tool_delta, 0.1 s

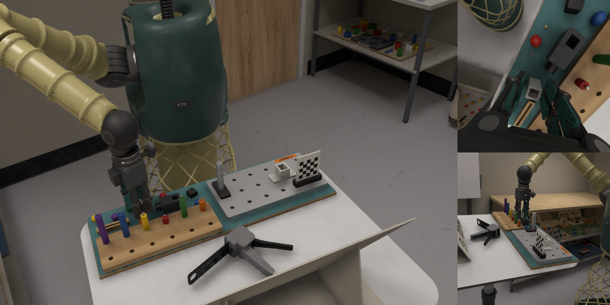R -276 734 804, 0 100 0, 59 0 -81, 37. Camera 785, -3 59 81, 100 6 0

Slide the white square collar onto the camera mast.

R500500500500500500472
